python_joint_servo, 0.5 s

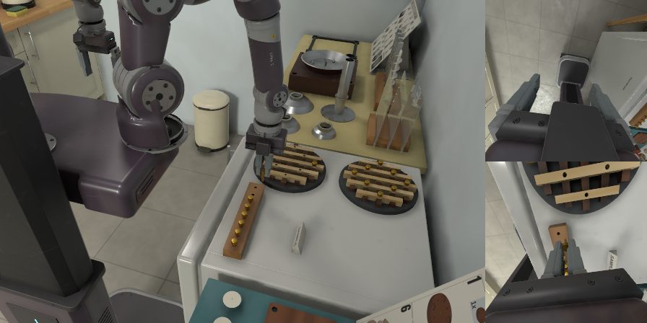R joints 44 7 65 96 -1 13 136, 256 -377 98, -1 0 -100, 1 -100 0, 12. L joints -7 20 10 120 0 30 7, 386 148 231, 0 0 -100, 0 -100 0, 94. Torso joints 832. Base. Camera -475 -504 704, 76 19 -62, 27 -96 3
right.servo_j([0.763, 0.128, 1.129, 1.669, -0.011, 0.225, 2.378])
right.gripper.move(0.012)
left.servo_j([-0.124, 0.355, 0.173, 2.098, 0.001, 0.515, 0.123])
left.gripper.move(0.094)
torso.move(0.832)
base.move(0.000, 0.000, 0.000)

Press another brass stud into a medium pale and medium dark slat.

right.servo_j([0.719, 0.453, 0.932, 1.296, -0.002, 0.469, 2.414])
right.gripper.move(0.000)
left.servo_j([-0.124, 0.354, 0.173, 2.100, 0.001, 0.515, 0.123])
